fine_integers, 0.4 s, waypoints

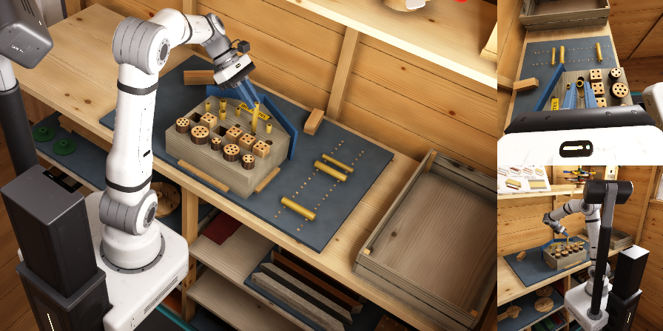R 490 -49 1090, 1 -71 -70, -100 -2 1, 13. Base. Camera -523 -658 2049, 60 36 -71, 58 -81 9
49038,-4917,108962,17704,-17366,7377,1336,0,0,0

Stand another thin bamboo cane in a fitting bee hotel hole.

49119,-4822,107163,17716,-17375,7353,19,-18,-3,-3
